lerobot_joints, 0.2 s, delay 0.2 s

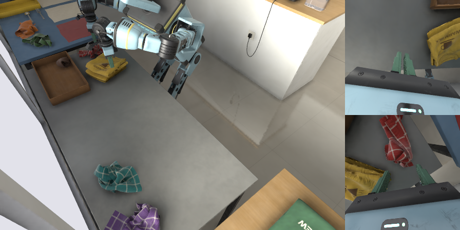R joints 145 69 -95 131 105 -97 102, 384 -297 128, 0 -2 -100, -63 -77 1, 71. L joints 145 28 -90 86 109 -102 34, 541 141 222, 0 0 -100, -42 -91 0, 8. Torso joints 307. Base. Camera 1006 1057 954, -46 -46 -76, -71 71 0
{"right_j1.pos": 145.3, "right_j2.pos": 68.7, "right_j3.pos": -94.9, "right_j4.pos": 131.2, "right_j5.pos": 105.4, "right_j6.pos": -97.3, "right_j7.pos": 102.3, "right_grip.pos": 64, "left_j1.pos": 145.5, "left_j2.pos": 28.3, "left_j3.pos": -89.6, "left_j4.pos": 85.6, "left_j5.pos": 108.9, "left_j6.pos": -102.0, "left_j7.pos": 34.4, "left_grip.pos": 7, "t1.pos": 307.1, "forward.pos": 0.0, "left.pos": 0.0, "turn_left.pos": 0.0}

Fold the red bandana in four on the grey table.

{"right_j1.pos": 142.9, "right_j2.pos": 71.9, "right_j3.pos": -96.3, "right_j4.pos": 137.9, "right_j5.pos": 102.9, "right_j6.pos": -94.6, "right_j7.pos": 119.4, "right_grip.pos": 59, "left_j1.pos": 145.5, "left_j2.pos": 28.3, "left_j3.pos": -89.6, "left_j4.pos": 85.6, "left_j5.pos": 108.9, "left_j6.pos": -102.0, "left_j7.pos": 34.4, "left_grip.pos": 8, "t1.pos": 307.1, "forward.pos": 0.0, "left.pos": 0.2, "turn_left.pos": 0.0}
